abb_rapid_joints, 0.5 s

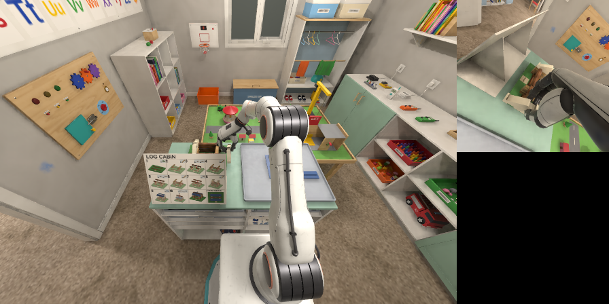R joints -4 42 80 17 72 -124, 673 155 144, -1 -10 -100, 1 100 -10, 17, tips 21 48 177, 33 86 178, 9 86 178, -15 61 80, -31 59 72. Torso joints 577. Base. Head 0 48. Camera 21 157 842, 67 0 -74, 0 -100 0
MoveAbsJ [-4.1,42.2,79.9,16.7,71.7,-123.9], vmax, fine, tool0;
g_MoveTo 16.8;
Set_thumb [21.3,48.1,176.7];
Set_index [33.2,86.2,177.8];
Set_middle [8.6,86.1,177.6];
Set_ring [-14.6,60.9,79.7];
Set_little [-31.3,59.3,72.3];
Set_torso [576.9];
Set_base [0.0,0.0,0.0];
Set_head [0.0,47.9];

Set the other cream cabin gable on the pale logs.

MoveAbsJ [-11.2,49.4,64.6,12.6,74.4,-113.5], vmax, fine, tool0;
g_MoveTo 1.9;
Set_thumb [23.2,65.4,171.7];
Set_index [32.7,78.1,175.2];
Set_middle [8.2,78.2,174.2];
Set_ring [-14.9,61.4,79.3];
Set_little [-30.7,59.2,72.3];
Set_base [-0.1,0.0,0.0];
Set_head [-0.1,47.9];
